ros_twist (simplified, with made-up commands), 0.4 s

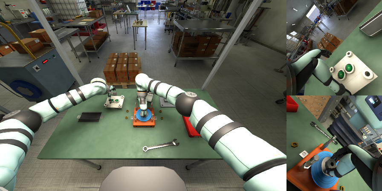R 462 -4 76, 0 -1 -100, -100 1 0, 27, tips 12 18 104, 18 57 105, 3 58 105. L 592 224 90, 0 0 -100, -100 0 0, 81, tips 13 23 96, 18 -102 96, 3 -103 97. Base. Head 0 42. Camera 118 2 600, 69 0 -73, 0 -100 0

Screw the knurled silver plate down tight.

right_twist: {linear: {x: -0.005, y: 0.000, z: -0.001}, angular: {x: -0.01, y: -0.01, z: -1.90}}
right_gripper: {position: 0.012}
right_thumb: {thumb_x: 0.002, thumb_y: 0.013, thumb_z: -0.003}
right_index: {index_x: 0.000, index_y: -0.009, index_z: -0.002}
right_middle: {middle_x: 0.002, middle_y: -0.010, middle_z: 0.000}
left_twist: {linear: {x: 0.000, y: 0.000, z: 0.000}, angular: {x: 0.00, y: 0.00, z: 0.00}}
left_gripper: {position: 0.081}
left_thumb: {thumb_x: 0.000, thumb_y: 0.000, thumb_z: 0.000}
left_index: {index_x: 0.000, index_y: 0.000, index_z: 0.000}
left_middle: {middle_x: 0.000, middle_y: 0.000, middle_z: 0.000}
cmd_vel: {linear: {x: 0.000, y: 0.000}, angular: {z: 0.000}}
head: {pan: 0.00, tilt: 0.00}
